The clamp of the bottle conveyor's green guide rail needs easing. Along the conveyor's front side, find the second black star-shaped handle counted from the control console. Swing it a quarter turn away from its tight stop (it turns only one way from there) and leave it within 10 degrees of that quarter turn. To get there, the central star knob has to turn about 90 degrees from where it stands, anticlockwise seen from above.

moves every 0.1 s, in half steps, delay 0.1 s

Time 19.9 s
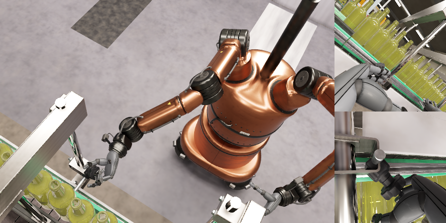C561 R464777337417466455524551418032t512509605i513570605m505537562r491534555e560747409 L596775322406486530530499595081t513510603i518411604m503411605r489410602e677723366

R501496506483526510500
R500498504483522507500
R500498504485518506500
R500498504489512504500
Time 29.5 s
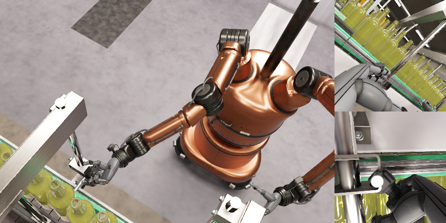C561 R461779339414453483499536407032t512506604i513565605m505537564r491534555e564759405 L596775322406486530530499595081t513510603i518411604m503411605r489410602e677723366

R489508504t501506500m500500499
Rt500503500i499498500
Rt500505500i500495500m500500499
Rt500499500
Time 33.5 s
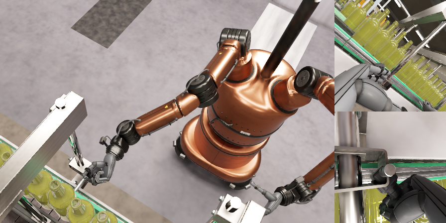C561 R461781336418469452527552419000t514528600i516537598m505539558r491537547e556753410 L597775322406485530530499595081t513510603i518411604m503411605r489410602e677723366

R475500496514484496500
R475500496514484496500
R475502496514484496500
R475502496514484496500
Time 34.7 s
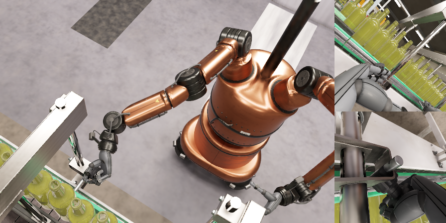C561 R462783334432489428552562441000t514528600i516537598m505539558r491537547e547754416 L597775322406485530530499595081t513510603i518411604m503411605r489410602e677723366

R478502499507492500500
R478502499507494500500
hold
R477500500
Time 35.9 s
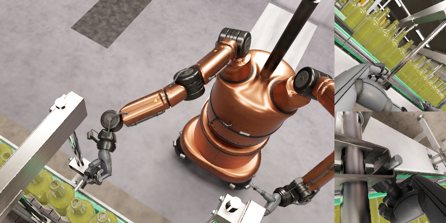C561 R463783334435493424556563447000t515527600i516540599m505539558r491537547e546753416 L596776322406486530530499595081t513510603i518411604m503411605r489410602e677723366

R504488511t499486502i499517504m500499501r500499503
R507482508t498481503i497525505r500499504
R507480500498500501500t498486503i497528504m500500502r500499504
R506486494498502501500t499495502i497523501m500499503r500499504
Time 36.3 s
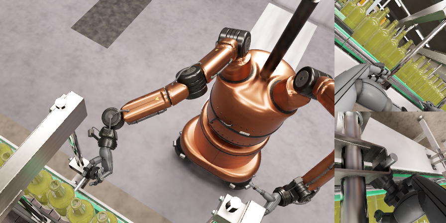C561 R464780335435493424555564447026t513511603i514562604m505538559r491535550e548750416 L596775322406486530530499595081t513510603i518411604m503411605r489410602e677723366

R503492494497506502500i499509500r500499504
R501492497493510504500i500497500
R500492500488514507500i501493500r500499502
R499494503485518506500
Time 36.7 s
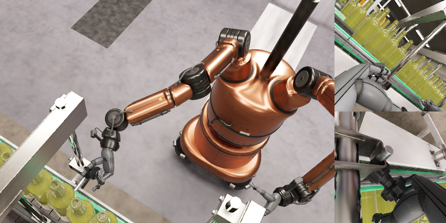C561 R465778334431488428551563441033t513509604i512574605m505537562r491534554e551748414 L596775322406486530530499595081t513510603i518411604m503411605r489410602e677723366

R499496503483520507500t500499500
R498496504483522510500 L501498502
R499496505481524511500
R499496505480526509500
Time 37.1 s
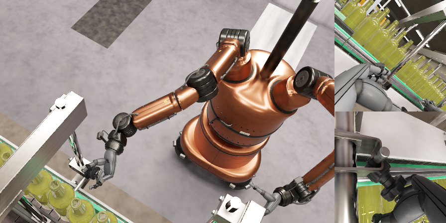C561 R464777336422475442536557427032t513509604i513570605m505537562r492534555e556747411 L596775322406486530530499595081t513510603i518411604m503411605r489410602e677723366

R499498505482526508500
R500496504480524509500
R500496507481524511500
R500496507481524511500
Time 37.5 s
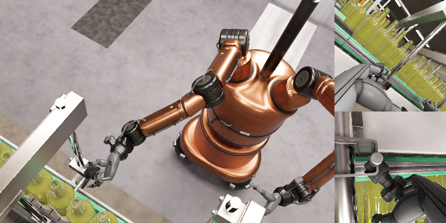C561 R464777337416462462517548414032t513508604i513570605m505537562r492534555e562749407 L596775322406486530530499595081t513510603i518411604m503411605r489410602e677723366

R501496506480526509500
R503496505480526509500e522540482
R501498506480524509500
R500498507480524509500
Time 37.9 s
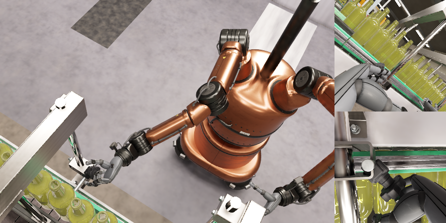C561 R464776339414452484497536407032t513508604i513570605m505537562r492534555e567756404 L596775322406486530530499595081t513510603i518411604m503411605r489410602e677723366

R501498509482524508500
R502498508483522507500
R501498506485520506500
R501500506488516507500
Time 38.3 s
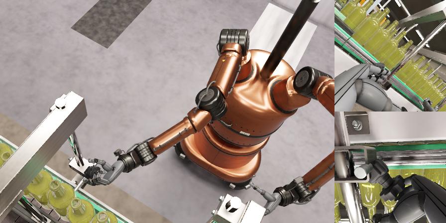C561 R464775341416446503481524405032t513508604i513570605m505537562r492534555e568763403 L596775322406486530530499595081t513510603i518411604m503411605r489410602e677723366

R500500504491510505500
R499500503495506503500
R501500502498504501500
R501500502
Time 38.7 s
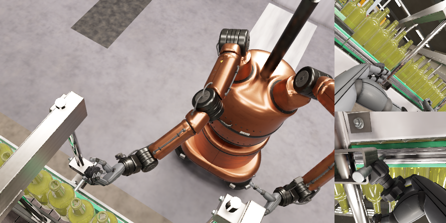C561 R464775342419443514472517405032t513508604i513570605m505537562r492534555e565767404 L596775322406486530530499595081t513510603i518411604m503411605r489410602e677723366

hold
hold
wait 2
R496510500
R491522501
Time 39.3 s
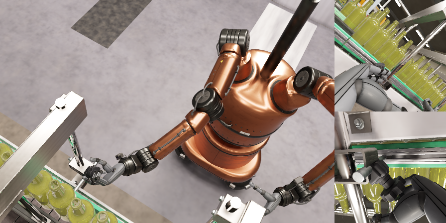C561 R464775342419443514472517406032t513508604i513570605m505537562r492534555e565767404 L596775322406486530530499595081t513510603i518411604m503411605r489410602e677723366

R489526504
R489518504498500501500
R493510504
hold
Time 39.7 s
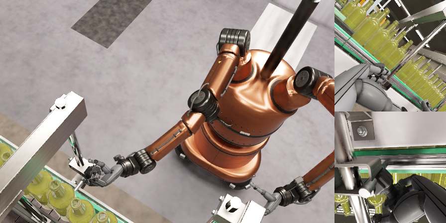C561 R463779342419443515472516405032t513508604i513570605m505537562r492534555e562771405 L596775322406486530530499595081t513510603i518411604m503411605r489410602e677723366

R493510504t500505500i500494500
hold
hold
Rt500504500i500495500
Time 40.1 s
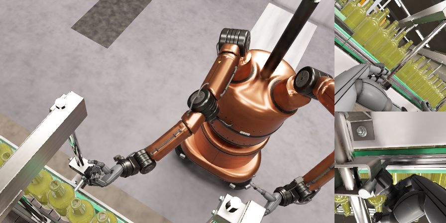C561 R463779342419443515472516405026t513512604i513565605m505536562r492534555e562771405 L596775322406486530530499595081t513510603i518411604m503411605r489410602e677723366

Rt500504500
Rt500504500i500496500
R494510506t500504500i500496500
Rt500504500
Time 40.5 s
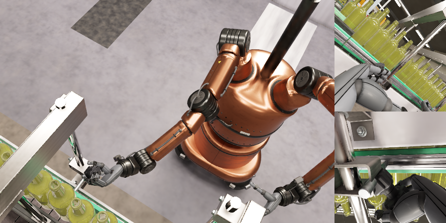C561 R463779342419443515472516405020t513516605i513561605m505536562r492534555e562771405 L596775322406486530530499595081t513510603i518411604m503411605r489410602e677723366

Rt500499500i500496500
hold
Ri500496500
hold
Ri500496500
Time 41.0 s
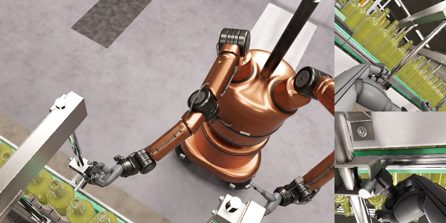C561 R463779342419443515472516405018t513516605i513557605m505537562r492534555e562771405 L596775322406486530530499595081t513510603i518411604m503411605r489410602e677723366

Ri500496500
Ri500496500
Rt500508499i500495499
Rt502523494i503482492m500500498r500500498
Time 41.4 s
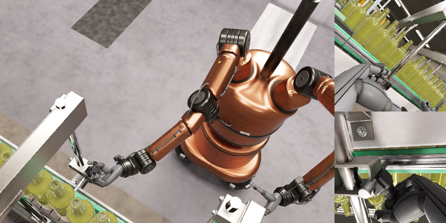C561 R463779342419443515472516405017t513516605i513553605m505537562r492534555e562771405 L596775322406486530530499595081t513510603i518411604m503411605r489410602e677723366

Rt504535487i506471484m500500497
R491510505502500499500t504533485i506471482r500500497
R491508505t503528487i505477487m500500497
R489506504t502524490i503482491r500500498
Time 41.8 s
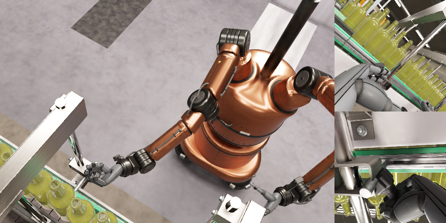C561 R462779342419444514473516405000t514529600i515542599m505537560r492534553e562771405 L596775322406486530530499595081t513510603i518411604m503411605r489410602e677723366

R485504506i503483493m500500497r500500498
R483502507t503525489r500500498
hold
Rt503527488i503483491m501500497r500501498
hold
R486502508
Rt504528488i503485492r500501498
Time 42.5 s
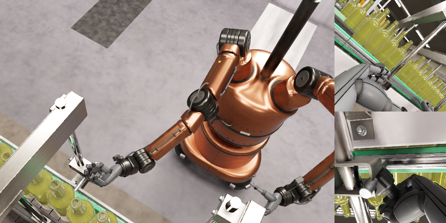C561 R462779342418444514473516405001t513526601i515541600m505538557r492534549e561771406 L597775322406486530530499595081t513510603i518411604m503411605r489410602e677723366

R484502509
hold
R483500507504498500500i503486494m500500498r500501499
R484502505508492498500
R483502503511488496500t503528488i503483490
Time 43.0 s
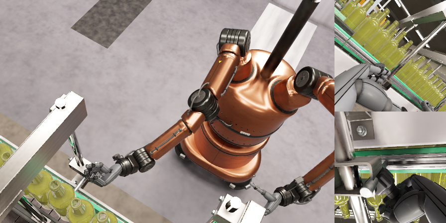C561 R462779342418445511475518405001t514526601i515541600m505538556r491536547e562770405 L596775322406486530530499595081t513510603i518411604m503411605r489410602e677723366

R484502500515484494500
R483502498518480494500
R485504497519478493500i503485492m500500498
R485504497520478491500
